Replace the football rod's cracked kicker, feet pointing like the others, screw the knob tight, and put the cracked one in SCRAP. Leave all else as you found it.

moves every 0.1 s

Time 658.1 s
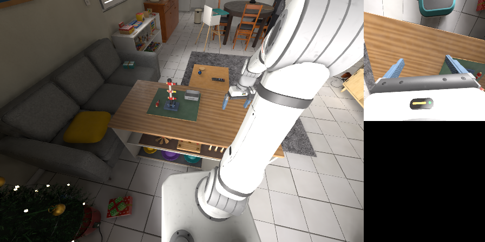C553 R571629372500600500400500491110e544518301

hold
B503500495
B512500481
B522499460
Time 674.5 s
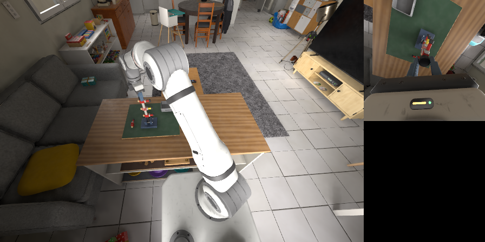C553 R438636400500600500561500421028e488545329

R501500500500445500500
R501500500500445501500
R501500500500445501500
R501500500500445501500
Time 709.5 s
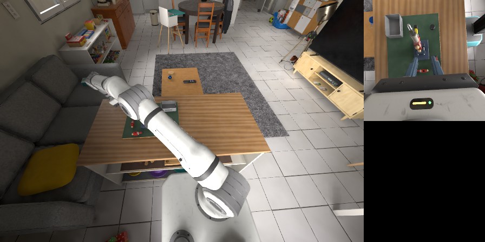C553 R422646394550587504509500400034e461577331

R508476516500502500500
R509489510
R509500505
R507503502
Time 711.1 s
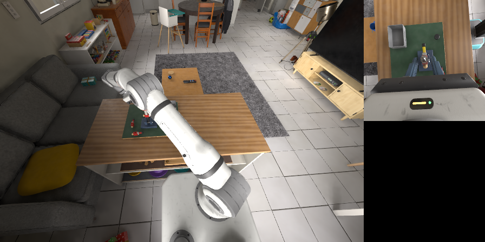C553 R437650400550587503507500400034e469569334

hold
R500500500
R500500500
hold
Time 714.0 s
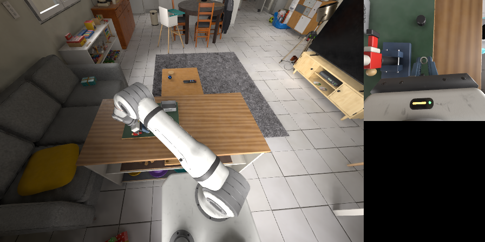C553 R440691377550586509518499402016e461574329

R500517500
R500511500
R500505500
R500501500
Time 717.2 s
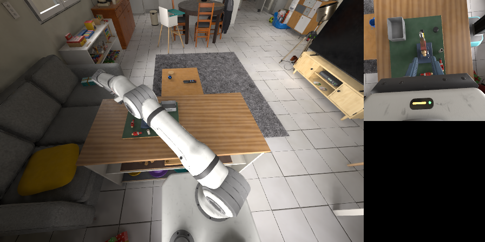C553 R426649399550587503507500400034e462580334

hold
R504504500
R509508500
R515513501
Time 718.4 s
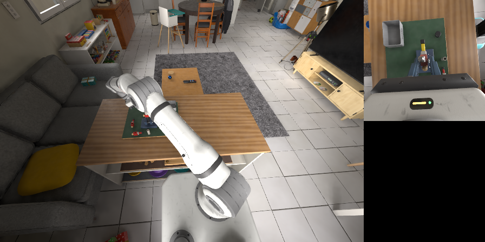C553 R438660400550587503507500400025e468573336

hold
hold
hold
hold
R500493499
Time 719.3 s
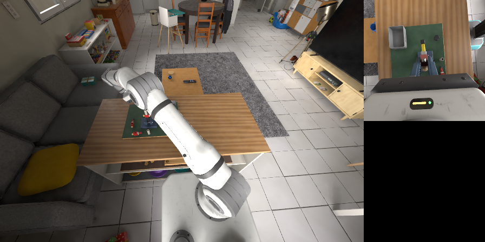C553 R438645400550587503507500400016e469568334

R500449500
R502457502500499500500
R504469506500497500500
R511488515500493499500
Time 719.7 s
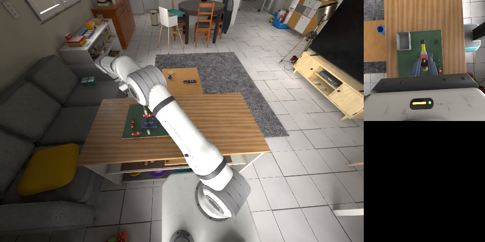C553 R439630401549587505509500400016e472561332

R517503524500489499500
R523517532500485500500
R527524536500483500500
R528529537500484500500
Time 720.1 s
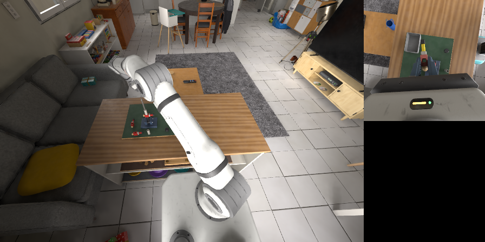C553 R448635414548587514529500404016e477561336

R526534536500486501500
R524539533501490501500
R522541529501493500500
R520544526
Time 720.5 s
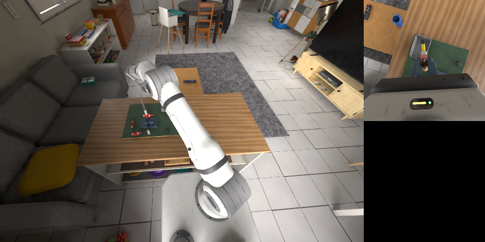C553 R459652428545587522544500410016e481567343

R519546524
R519547524
R518546523
R516544520
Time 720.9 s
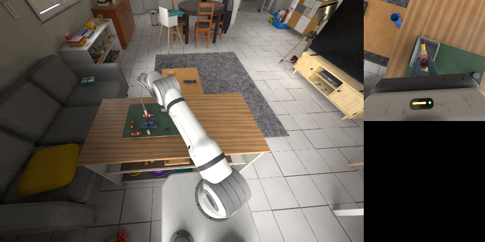C553 R467672438545587522545499410016e483583352

R513540516
R507530509
R503519503
R501508501
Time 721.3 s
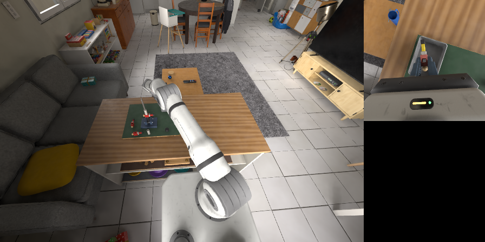C553 R471686443545587522545500410016e484594356

hold
hold
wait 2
R500504499
R501509498
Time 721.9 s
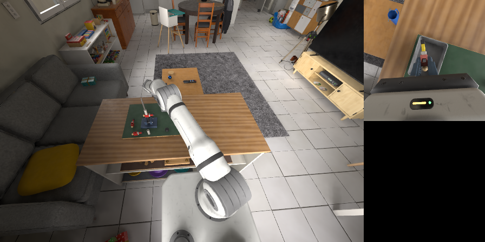C553 R471687443545587522545500410016e484595356

R501516499
R501521500
R501520500
R500515499
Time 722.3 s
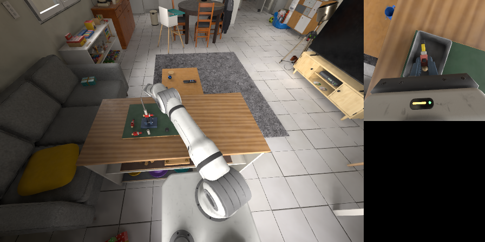C553 R472695443545587522544500410016e484601357

R500510499
R500508500
R500504500
hold
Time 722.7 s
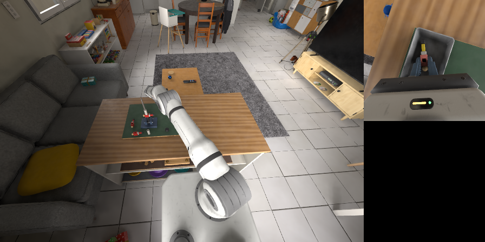C553 R472698442545587522545500410016e484604357

hold
hold
R500499500500500500512
hold
hold
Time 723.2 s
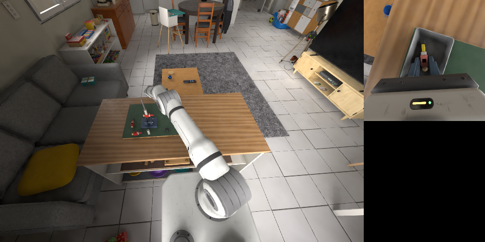C553 R471698442545587522545500410028e484604357

R500499500
hold
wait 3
R500493500500500500506
R500484500
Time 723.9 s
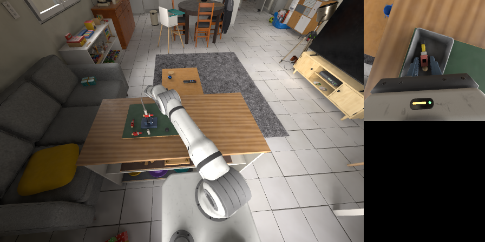C553 R471697442545587522545500410028e484603357

R500471500
R497464500500499500500
R487465501500496500500
R475473500500492500500
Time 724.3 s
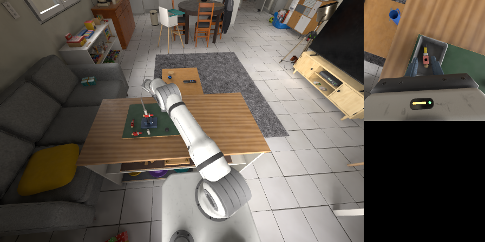C553 R469684443544587523547500412034e483593355

R460479501500487500500
R450481502500484500500
R446482502500482500500
R445483502500482500500
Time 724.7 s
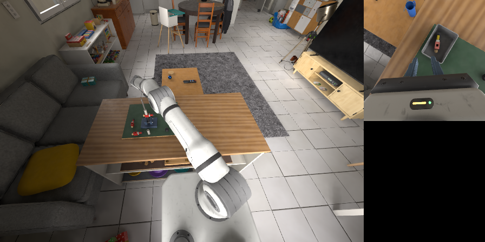C553 R449675444538587532565500424034e476595351

R444484499500482500500
R444486495500480500500
R448492484501478500500
R454499472501477501500
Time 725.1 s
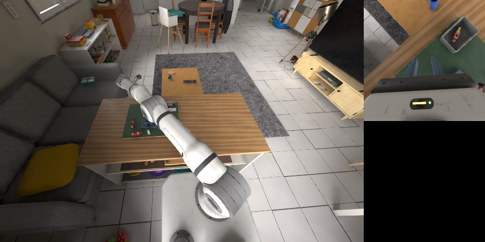C553 R426670441527587542585499447034e468601345

R465506461500478501500
R476513453500480500500
R483518449500481500500
R487520447500482501500
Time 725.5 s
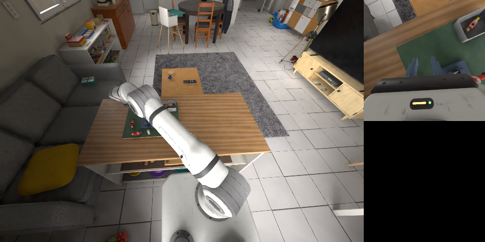C553 R413675422512586549597500476034e464580336

R489521448499483500500
R489521449499483500500
R490522455499485500500
R493523464499488500500
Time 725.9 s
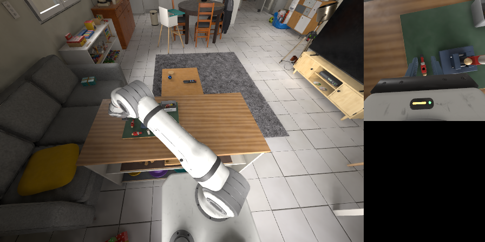C553 R408684401500586550600500501034e461571327

R496521479500493500500
R499517491500497500500
R500509498
hold
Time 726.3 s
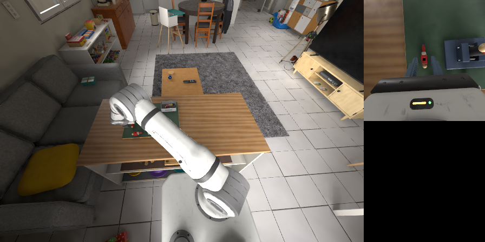C553 R407691395496587550600500508034e459573326

hold
R500504502
R499508503
R499514503500501500500
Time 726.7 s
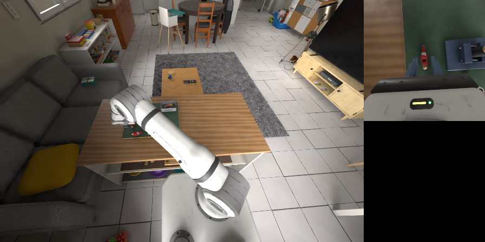C553 R406693396496587550600500507034e459575327

R499516502
R500514500
R500509500500500500474
R500504500
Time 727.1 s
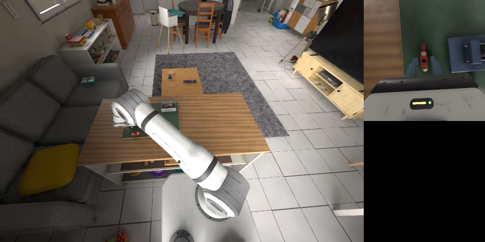C553 R406698397497587550600500506033e457580328

R500502500
hold
hold
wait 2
R500494500
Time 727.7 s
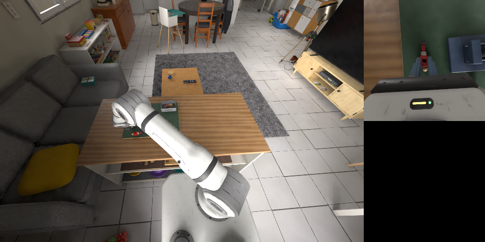C553 R406699397497587550600500506016e457580328

R501487500
R503475501500504500500
R506464504500510500500
R511457507500518500500
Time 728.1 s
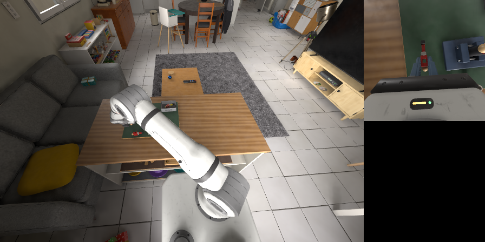C553 R407691397499587550600500502016e459573326

R515453510500526500500
R517451512500530500500
R518451512500531499500
R519451511500531499500
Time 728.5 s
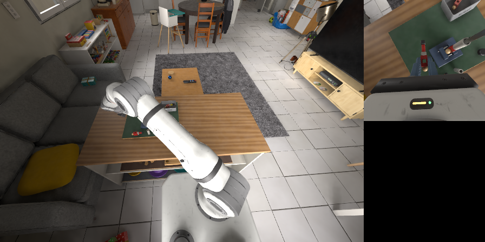C553 R415668402520587546591500459016e463566326

R519450510500531499500
R519450510500531499500
R518451509500531500500
R520453506500532500500
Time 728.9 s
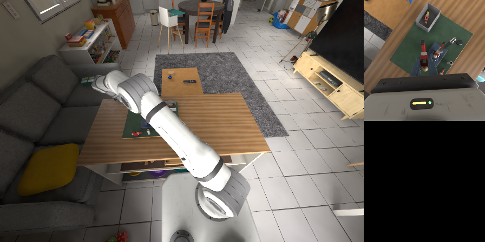C553 R423647406538587532563501422016e465566328

R523456501500532499500
R524463495499531499500
R525471490499528499500
R522482487500522499500
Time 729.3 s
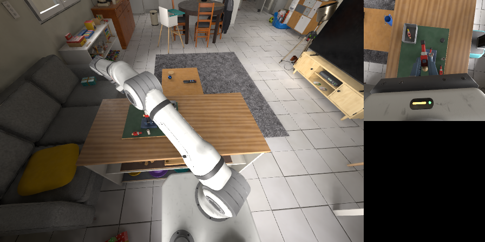C553 R433631404548587511522500402016e469566332

R517492487500515499500
R510502490500508500500
R505507495500504500500
R502506498
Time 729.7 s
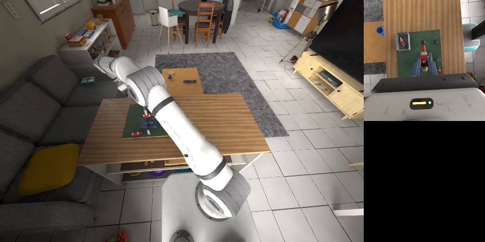C553 R438630400550587504507500400016e471562332

hold
hold
R500500500
R500501500
R501505501
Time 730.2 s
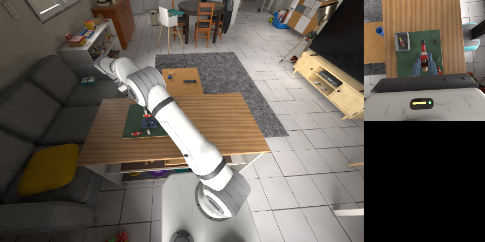C553 R438631400550587503507500400016e471562332

R501509501
R501513500
R500516500
R500520500
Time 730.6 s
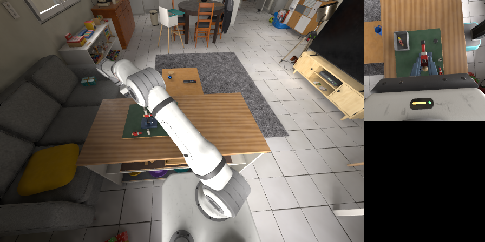C553 R438635400550586503507500400016e471564332

R500525500
R500531500
R500536500
R500535500
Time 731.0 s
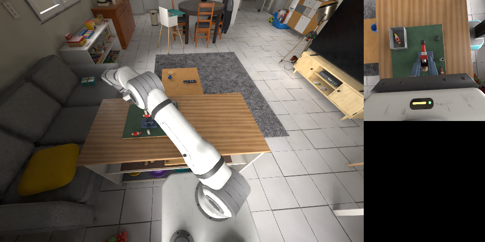C553 R438647400550587503507500400016e469568334

R501530499
R501521499
R500513500
hold
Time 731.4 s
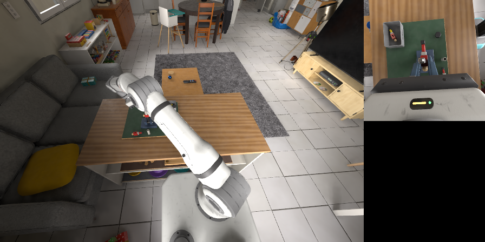C553 R438659400550587504507500400016e468573336

R500501500
hold
hold
R501500500500500500518
hold
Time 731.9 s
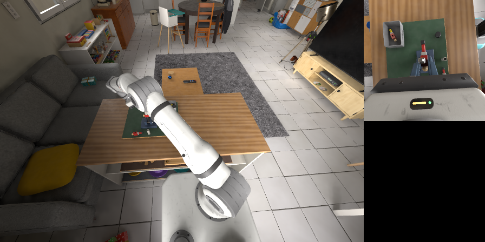C553 R438659400550587504507500400016e468573336

hold
hold
hold
hold
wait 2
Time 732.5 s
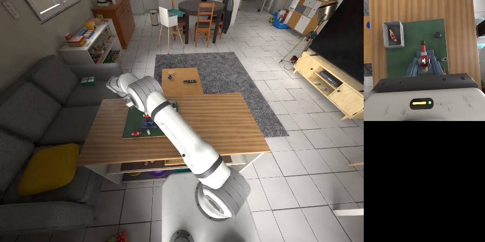C553 R439659400550587503507500400034e468573336

R495495499
R489490499
R480483498
R474480496
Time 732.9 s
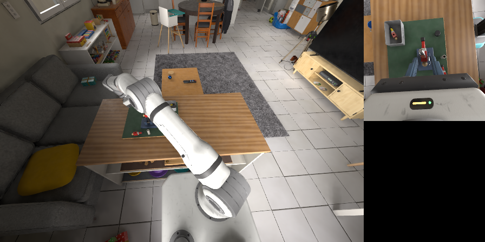C553 R435656400550587504507500400034e466574335

R474485492
R479494487500499500500
R488510479500497500500
R497523474500497500500
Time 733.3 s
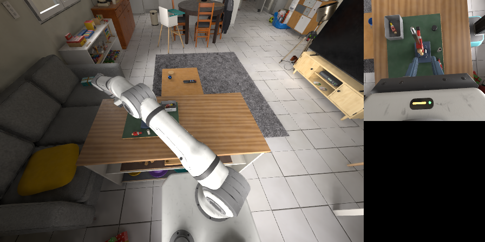C553 R425652396550587504508500400034e462577331

R509533472500497500500
R518538474500496500500
R526539476500496500500
R529538479500496501500
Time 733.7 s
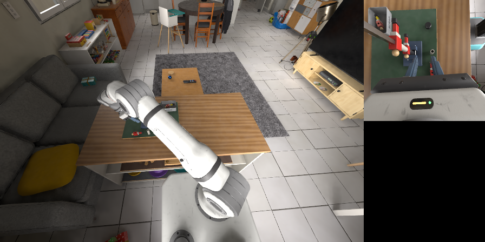C553 R431669383550586508514500401034e462569327

R526536484499496501500
R520534488
R511527494500499500500
R504517498
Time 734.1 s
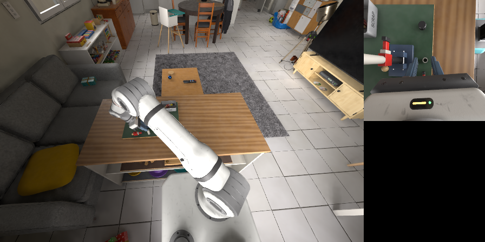C553 R440683378549587509518500402034e463569328

R501507499
hold
R500500500
hold
R500501500
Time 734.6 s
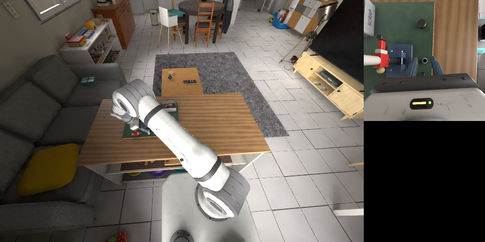C553 R440685378549587509518500402034e462570328

R500505499
R500511499
R500517500
R500521500
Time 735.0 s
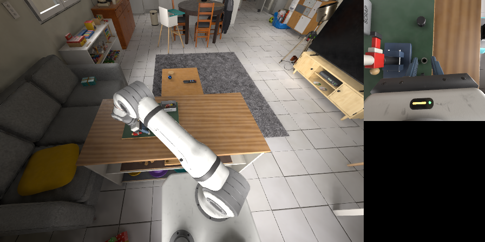C553 R440690377549587509518500402034e461574329

R500518500
R500512500500500500474
R500506500
hold
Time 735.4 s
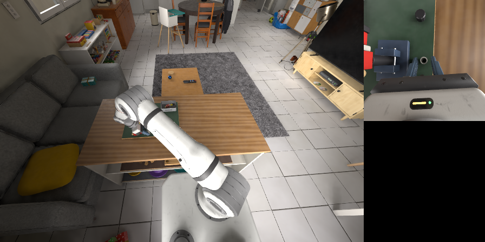C553 R440696377549587509518500402034e460578330

hold
hold
R500500500
hold
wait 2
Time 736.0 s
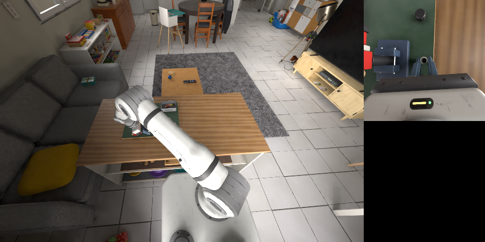C553 R440696377549587509518500402016e460578330

R500493500
R500485500
R500471500
R500460500500501500500
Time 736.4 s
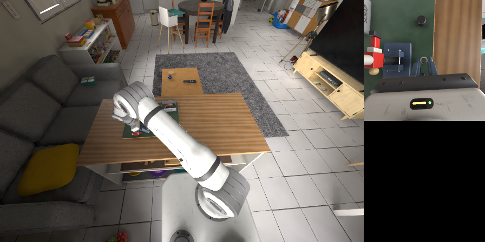C553 R440689377549587509518500402016e461573329

R500451500500502500500
R501447499500502499500
R500444500500502499500
R500444500500503500500
